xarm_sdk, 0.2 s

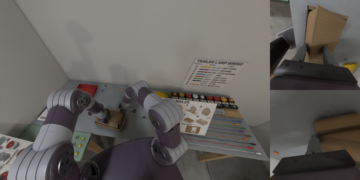R 452 -37 68, 14 23 -96, -85 53 0, 0. L 394 92 123, 13 -8 -99, 84 -52 15, 54. Base. Camera 16 -22 863, 63 -19 -76, -29 -96 0
right.set_servo_cartesian([452.2, -37.2, 68.1, -179.9, 15.5, -121.9])
right.set_gripper_position(0)
left.set_servo_cartesian([393.9, 92.0, 123.1, 171.3, -0.1, 58.1])
left.set_gripper_position(489)
base.move(0.0, 0.0, 0.0)

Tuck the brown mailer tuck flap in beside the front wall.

left.set_servo_cartesian([399.9, 87.9, 122.7, 169.2, -0.2, 57.9])
left.set_gripper_position(425)
base.move(0.0, 0.1, 0.0)
